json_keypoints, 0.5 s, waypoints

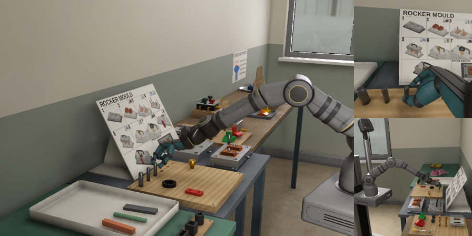R 639 320 42, 12 66 -74, 98 -18 0, 14, tips 12 21 105, 13 58 105, 5 36 62. Base. Camera -260 1368 557, 60 -76 -25, -78 -62 2
{"arm": {"points": [625.1, 240.8, 131.1, 622.9, 323.0, 42.1, 655.9, 317.0, 42.2], "thumb": [12.3, 21.0, 104.7], "index": [12.6, 57.9, 105.4], "middle": [5.2, 36.4, 61.9]}, "base": [0.0, 0.0, 0.000]}

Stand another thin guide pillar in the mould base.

{"arm": {"points": [626.0, 246.5, 124.4, 624.1, 328.8, 35.4, 656.8, 322.9, 35.5], "thumb": [12.3, 20.4, 104.6], "index": [12.5, 57.5, 105.4], "middle": [5.4, 36.5, 62.1]}, "base": [-0.1, -0.2, 0.000]}
